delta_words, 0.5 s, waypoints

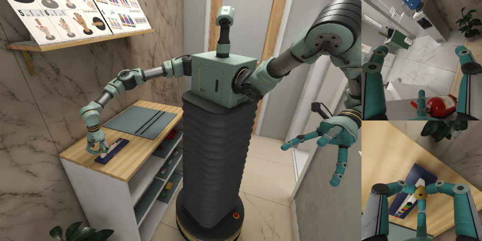R -456 671 802, 0 100 0, -94 0 34, 22, tips 0 -21 131, 16 8 131, -16 9 130. L 352 341 379, -78 41 -47, -37 30 88, 142, tips 0 82 147, 71 -41 147, -71 -41 147. Base. Camera 732, -1 51 86, 100 1 0

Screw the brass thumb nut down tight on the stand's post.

R right 1 away 2 cw 68 close 15t500508497i490495494m508495496 L right 0 B500500500
